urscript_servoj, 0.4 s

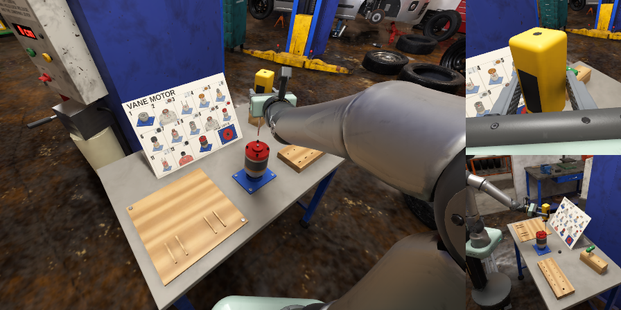R joints -11 -3 -3 129 -3 -26 3, 583 88 334, 97 17 -19, 17 -98 -1, 55. Torso joints 489. Base. Head 2 45. Camera 14 153 645, 70 3 -71, 4 -100 0
servoj([-0.1977, -0.0456, -0.0467, 2.2588, -0.0526, -0.4516, 0.0464])
rq_move(128)
set_torso([0.489])
set_base([0.000, 0.000, 0.0000])
set_head([0.0378, 0.7884])

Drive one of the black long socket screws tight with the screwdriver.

servoj([-0.2079, -0.0510, -0.0199, 2.2749, 0.0296, -0.4637, -0.0194])
rq_move(151)
set_base([0.000, 0.000, 0.0005])
set_head([0.0353, 0.7889])
